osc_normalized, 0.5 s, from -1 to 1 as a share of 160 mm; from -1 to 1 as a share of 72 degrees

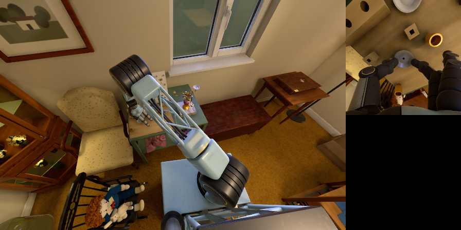R 656 419 822, -1 -2 -100, -46 -89 2, 32, tips 0 -25 175, 30 106 171, 0 31 178, -30 106 171. Base. Head -7 54. Camera 12 195 1741, 58 -7 -81, -13 -99 0

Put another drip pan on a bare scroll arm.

[-0.017, -0.135, 0.240, 0.000, 0.000, 0.000, 0.77, 0.000, 0.000, 0.000, 0.000, -0.034, 0.016, 0.000, 0.000, 0.000, 0.000, -0.051, 0.023, 0.000, 0.000, 0.000, 0.000, 0.000]
